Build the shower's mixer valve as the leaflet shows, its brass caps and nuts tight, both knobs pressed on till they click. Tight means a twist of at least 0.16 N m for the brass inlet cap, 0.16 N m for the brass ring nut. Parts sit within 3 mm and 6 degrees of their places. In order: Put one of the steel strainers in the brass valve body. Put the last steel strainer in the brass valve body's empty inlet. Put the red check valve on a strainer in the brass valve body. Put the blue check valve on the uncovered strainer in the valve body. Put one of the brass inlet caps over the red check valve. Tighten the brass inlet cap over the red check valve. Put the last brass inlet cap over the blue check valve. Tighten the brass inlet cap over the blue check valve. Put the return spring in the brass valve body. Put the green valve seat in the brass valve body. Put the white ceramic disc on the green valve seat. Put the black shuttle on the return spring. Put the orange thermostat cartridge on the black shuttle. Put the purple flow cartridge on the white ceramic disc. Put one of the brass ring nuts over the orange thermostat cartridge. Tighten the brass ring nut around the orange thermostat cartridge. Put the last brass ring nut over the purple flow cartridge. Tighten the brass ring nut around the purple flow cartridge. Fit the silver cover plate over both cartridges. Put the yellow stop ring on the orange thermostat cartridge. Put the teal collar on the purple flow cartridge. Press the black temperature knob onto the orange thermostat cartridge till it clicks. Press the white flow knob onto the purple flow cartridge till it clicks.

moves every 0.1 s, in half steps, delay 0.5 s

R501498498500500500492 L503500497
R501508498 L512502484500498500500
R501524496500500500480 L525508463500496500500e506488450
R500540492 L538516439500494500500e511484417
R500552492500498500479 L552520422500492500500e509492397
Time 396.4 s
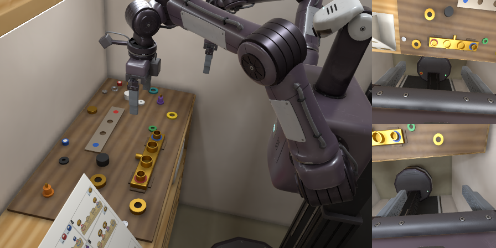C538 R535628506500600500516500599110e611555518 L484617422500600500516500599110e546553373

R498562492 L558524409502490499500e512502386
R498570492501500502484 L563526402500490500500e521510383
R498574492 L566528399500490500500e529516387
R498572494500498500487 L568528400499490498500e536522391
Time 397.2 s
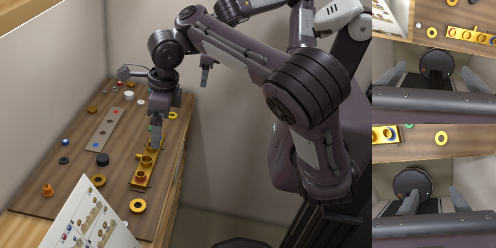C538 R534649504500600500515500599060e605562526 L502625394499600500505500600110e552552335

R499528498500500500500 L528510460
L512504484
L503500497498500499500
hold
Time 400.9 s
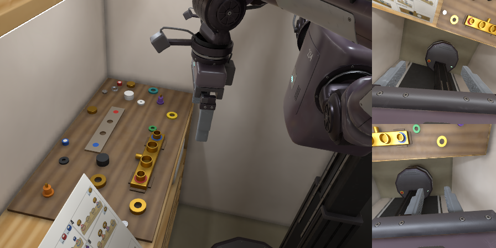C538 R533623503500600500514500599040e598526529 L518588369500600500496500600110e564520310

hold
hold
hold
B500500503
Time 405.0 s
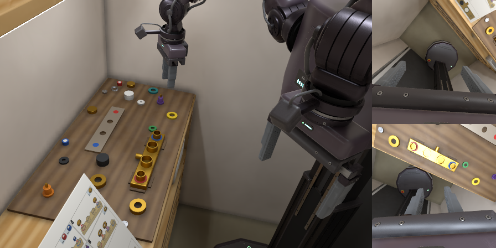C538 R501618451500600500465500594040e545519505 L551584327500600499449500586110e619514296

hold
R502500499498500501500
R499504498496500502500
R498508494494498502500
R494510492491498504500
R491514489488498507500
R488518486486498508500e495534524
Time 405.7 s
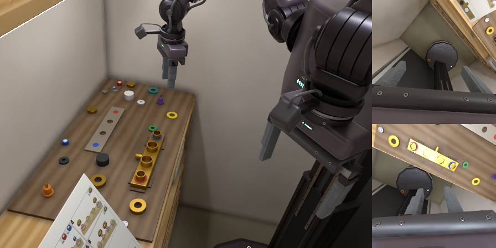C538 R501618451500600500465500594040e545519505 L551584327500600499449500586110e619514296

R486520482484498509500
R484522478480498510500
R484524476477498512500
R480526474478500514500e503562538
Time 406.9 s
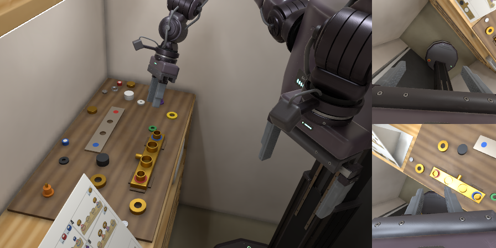C538 R490632438478589461462529588040e547548523 L551584327500600499449500586110e619514296

R486518471478526514500e536610498
R490520476480528510500e537600491
R493522479483530507500e537600480
R498522479484532504500e543598473
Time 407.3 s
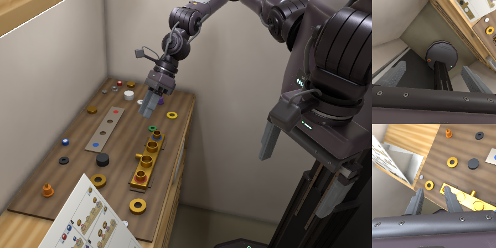C538 R485637431463578450467539586040e550562526 L551584327500600499449500586110e619514296

R504524479486532502500e546596466
R511526480488532496500e545592457
R516526480490532491500e545586451
R522526480491530489500e544578445
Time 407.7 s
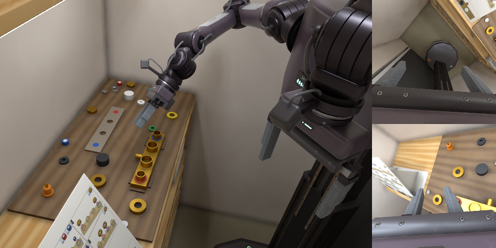C538 R481642425446566448480550584040e558585526 L551584327500600499449500586110e619514296

R528528478491528484500e543572441
R536528477494526481500e543564437
R539524473494524481500e542556435
R542522472493522479500e540548434
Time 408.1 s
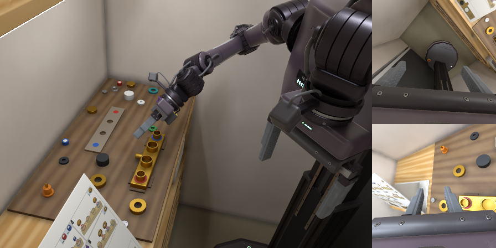C538 R482648421435562456502559581040e568606519 L551584327500600499449500586110e619514296

R545520468494518476500e535544433
R547516467494514476500e533536434 L503498501
R547512467494512476500e530530438
R547508467494510476500e529524440
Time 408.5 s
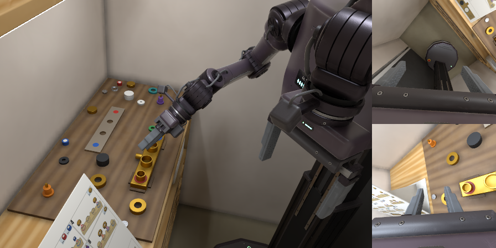C538 R489655415436569467529561574040e580624503 L551584327500600499449500586110e619514296

R543504467493508479500e526520444
R540502471494506481500
R537500474494506481500
R531498476496504484500
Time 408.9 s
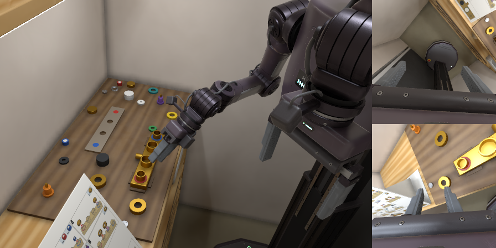C538 R499659407446579471548557567040e588632489 L551584327500600499449500586110e619514296

R526498480496502486500
R522496484496500491500
R518498490497500493500
R511498495
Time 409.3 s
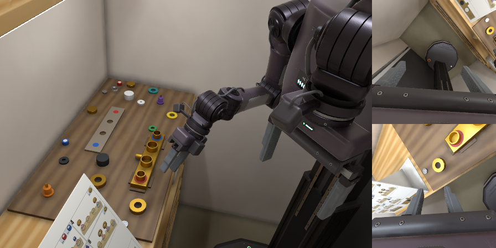C538 R507659401456585470559552562040e592635481 L551584327500600500449500586110e619514296

hold
hold
hold
hold
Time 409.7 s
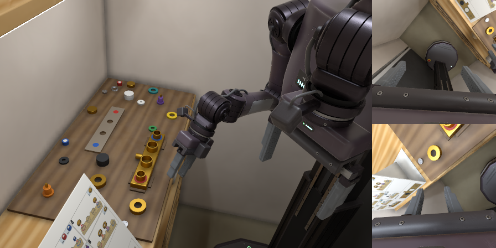C538 R512659396464588468564548559040e595637474 L551584327500600500449500586110e619514296

R502500504
R500500504
hold
hold
R489502500504488500500
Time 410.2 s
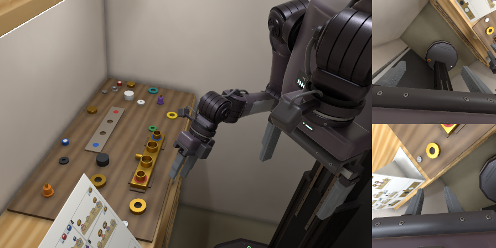C538 R513659396465588468565548559040e596637473 L551584327500600500449500586110e619514296

R478508498512472504497
R465524495523450508500
R456540492531428511500
R456546492531414513500
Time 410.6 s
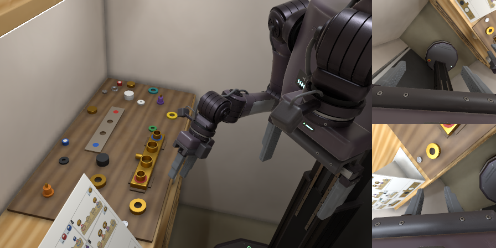C538 R513659396465588468565548559040e596637472 L551584327500600500449500586110e619514296

R461544495530410514500
R464542497528408514500
R464540497526406515500
R464542497525406513500
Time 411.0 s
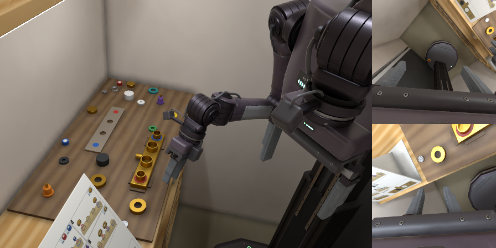C538 R506663395470591470543540581037e596638462 L551584327500600500449500586110e619514296

R462544496522406512500
R461546495519408509500
R462548496516414506500
R467546499512434502500
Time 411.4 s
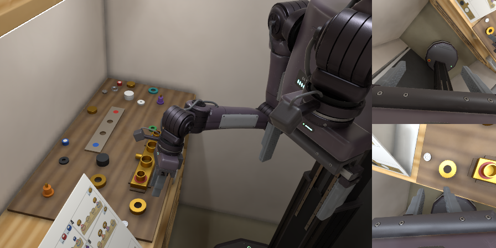C538 R496675393481595474466518592037e584639447 L551584327500600500449500586110e619514296

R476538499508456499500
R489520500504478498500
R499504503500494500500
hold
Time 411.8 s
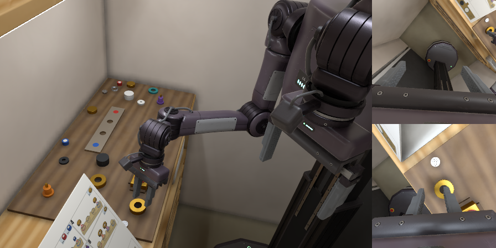C538 R488685392491597479413502550037e568638444 L551584326500600500449500586110e619514296

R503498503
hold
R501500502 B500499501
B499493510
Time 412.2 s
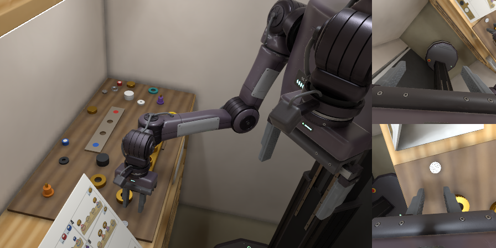C538 R484691391496598482405502531037e560636444 L550584327500600500449500586110e620514296

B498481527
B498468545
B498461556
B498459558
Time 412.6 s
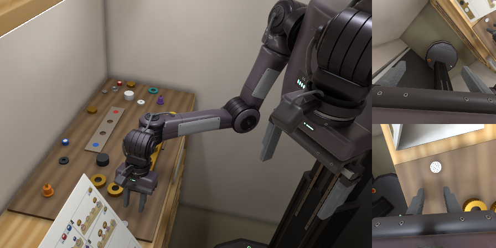C538 R484691391496598481405502531037e560636444 L551584327500600500449500586110e620514296

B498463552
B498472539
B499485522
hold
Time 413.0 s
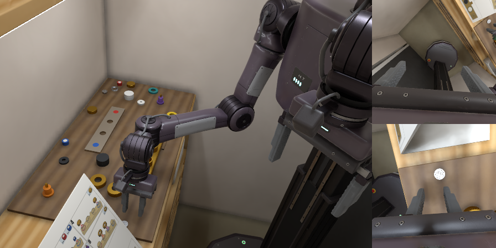C538 R484691387497598481402501522037e556636448 L557584329500600500441500581110e626513304

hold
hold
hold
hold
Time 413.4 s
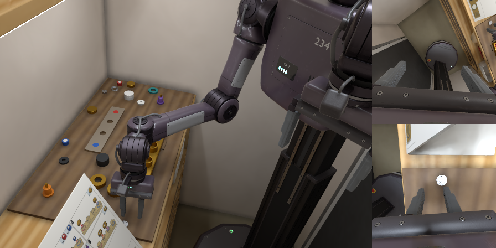C538 R484691385500598480400502507037e545636453 L563583338500600499430501572110e638514323

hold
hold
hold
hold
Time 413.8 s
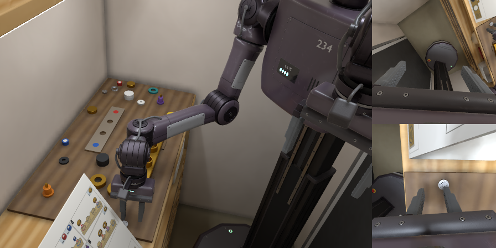C538 R485691382500598481400501507037e545636453 L565584335500600500430500571110e639514323

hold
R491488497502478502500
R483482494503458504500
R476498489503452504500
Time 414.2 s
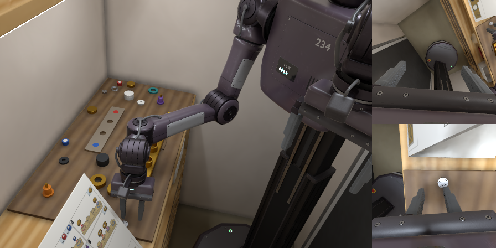C538 R484691383500598481400502507037e545636453 L564583337500600499430501571110e639514324

R478516489504456501500
R485514496502474500500
R496504503500492500500
R503498504
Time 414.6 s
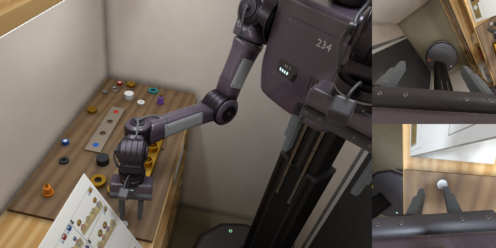C538 R482689382502598482400500491037e542634450 L565583337500600500430500571110e639514324

hold
hold
hold
R501508504
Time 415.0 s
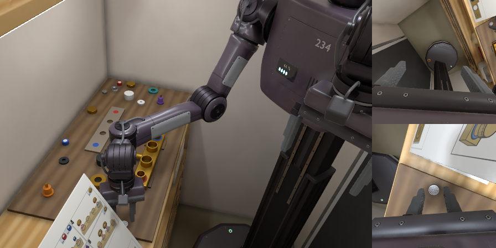C538 R479692380505599485404500471037e534631449 L564584336500600500430500571110e639514324

R501516504
R503518504
R503516504
R501512504
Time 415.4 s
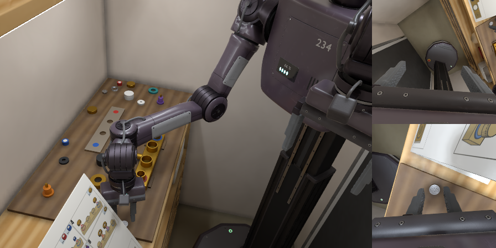C538 R479691380505599485404500471037e534631449 L565584337500600500430500571110e639514324

R500508502500500500482
hold
hold
hold
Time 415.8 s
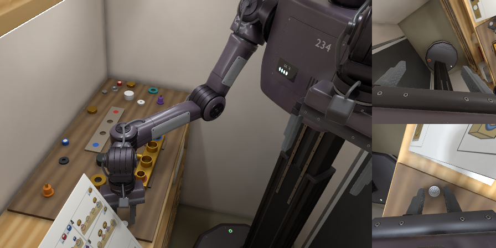C538 R479695381505599485404500471037e533631450 L564584336500600500430500571110e639514324

hold
R502498502500500500494
R503496504498502500500
R501482508498518502500
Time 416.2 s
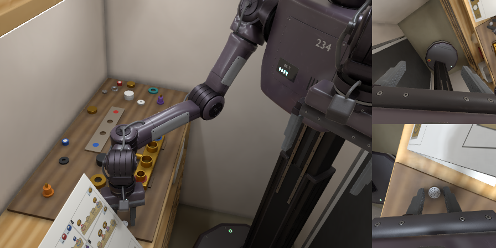C538 R479697381505599485404500471026e532631451 L564584336500600500430500571110e639514324

R500466514499538504500
R504460526497562505500
R506462540495582505500
R507468545494592501500
R507474545493594497500
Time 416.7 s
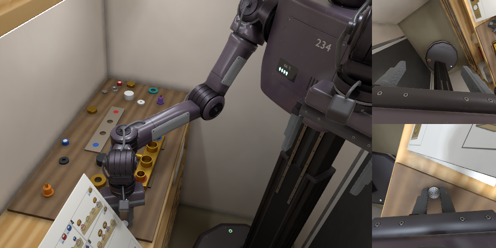C538 R479696381504599484404500473023e534632452 L564584336500600500430500571110e639514324

R507480545491594495500
R507484545491596493500
R507486545491596493500
R506486544491594495500
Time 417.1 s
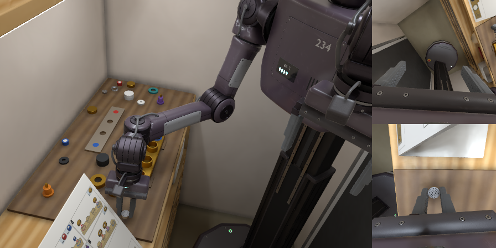C538 R480688387492598482403497525023e547637458 L565584336500600500430500571110e639514324

R507486545489594496500
R509486547489594496500
R509486549491594495500
R510488551493594495500
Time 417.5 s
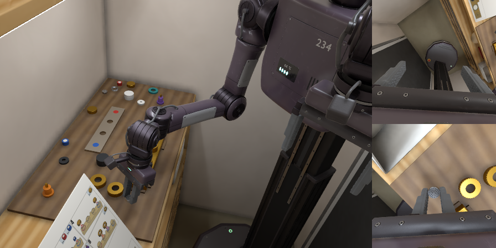C538 R481684396485598484438503578023e554639465 L564584337500600500430500571110e639514324

R513492557504590487500
R515496558515582482500
R513508547516562485500
R509518533509542493500
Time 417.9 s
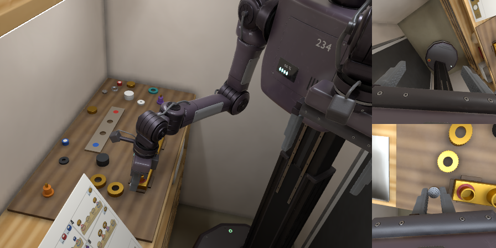C538 R483681407479597491515512598023e557639477 L565584337500600500430500571110e638514324

R507514517504522497500
hold
R502498502
R500498502500500502500
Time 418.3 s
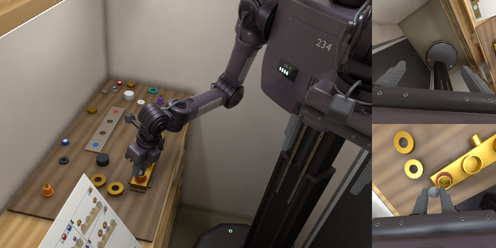C538 R485680418487599508572504569023e551638481 L564584337500600500430500571110e638514324

hold
R500498502500500500500
R500498502
R500500502
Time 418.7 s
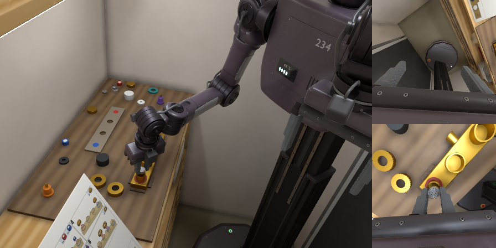C538 R486682421491599513581500558023e550638482 L564584337500600499430500571110e639514324

R498506502
R498510502
R498512502
R501514504
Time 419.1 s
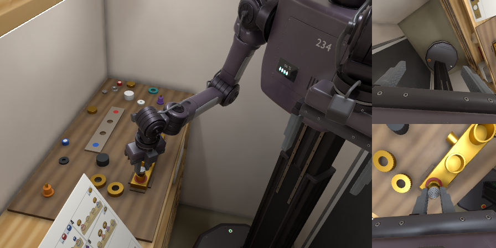C538 R486682421490599513581500558023e550638482 L564584337500600500430500571110e638514324

R500512502
R502506502
R502502502
hold
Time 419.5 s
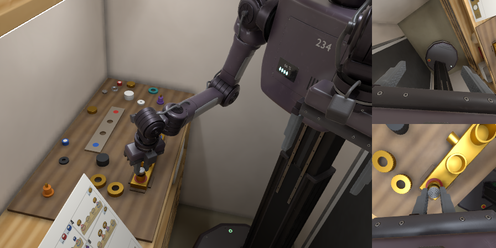C538 R486683421491599513581500558023e550638482 L564584337500600499430500571110e638514324

hold
hold
R500498502500500500510
hold
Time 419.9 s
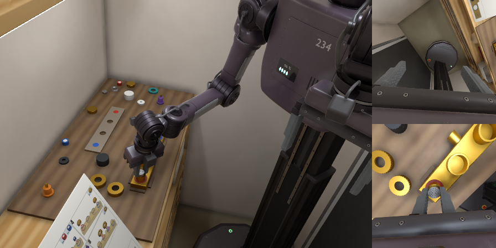C538 R486686422491599513581500558023e551638482 L564584337500600499430500571110e638514324

hold
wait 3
R498490512500498500500
R490476530498494500500
R476474558496490503505
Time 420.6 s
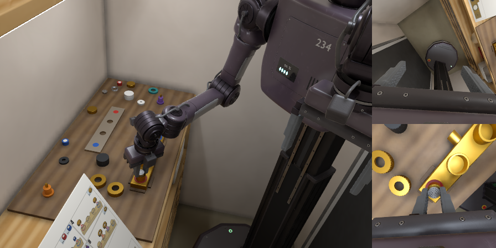C538 R486686422491599513581500558030e551638482 L564584337500600500430500571110e638514324

R459484589495484509500
R449496609496478513500
R447502617498474512500
R447506617501472508500
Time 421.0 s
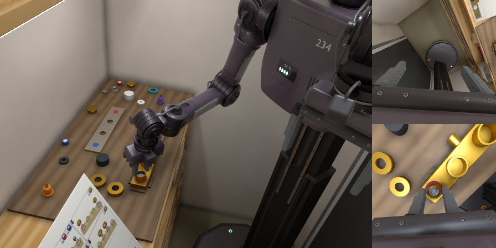C538 R485684423490599513580500559033e551638482 L564584336500600500430500571110e638514324

R448506615507470503500
R450506615508470499500
R450506615508470497500
R451508617505470495500
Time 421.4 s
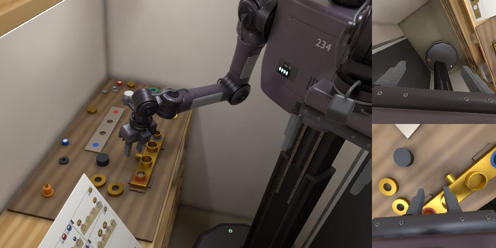C538 R474682447481598507569508572038e563638486 L564583337500600499430500571110e639514324

R451506617505472495500
R454506614503476493500
R456506612500478488500
R462510595500482486500
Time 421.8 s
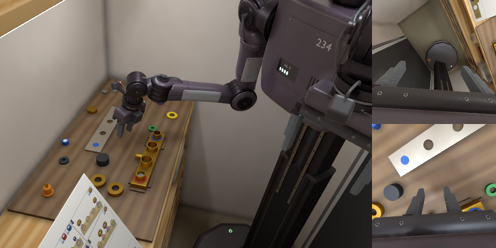C538 R463684472480598507551504586038e563640477 L564584337500600500430500571110e638514324

R474514569498490488500
R488512540499496492500
hold
R502498502500500500500
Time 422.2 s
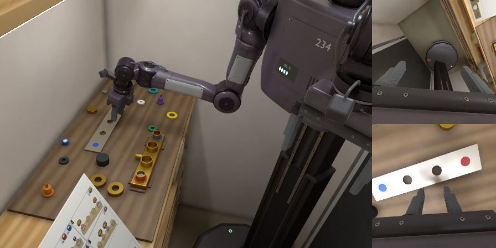C538 R454685494484599505535501594038e553639475 L564583337500600499430500571110e638514324

hold
hold
B499496500
B497486500
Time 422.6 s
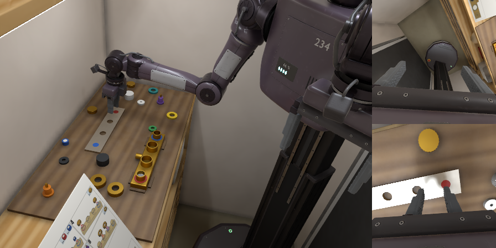C538 R448688507492600503528499596038e539636479 L564583337500600499430501571110e638514324

B494473500
B491461500
B490454500
B490454500
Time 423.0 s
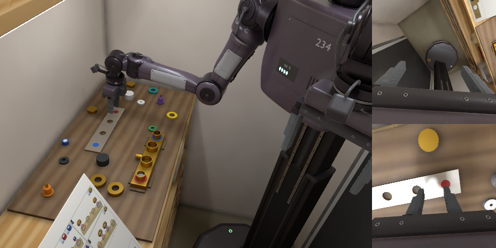C538 R448688507492600503528500596038e539636479 L564583337500600499430500571110e639514324

B491460500
B494470500
B497484501
hold
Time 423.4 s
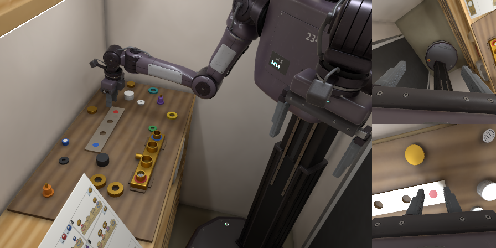C538 R443688522492600503528499596038e533636494 L559583352500600500430500571110e633513339

hold
hold
hold
hold
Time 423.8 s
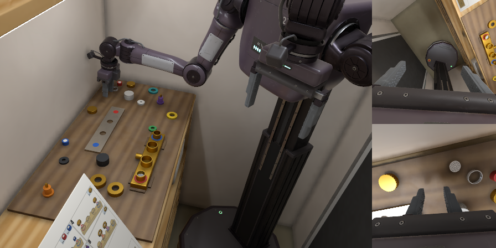C538 R437689537492600502528500596038e529636506 L553583367500600499430501571110e628514351

hold
hold
hold
hold
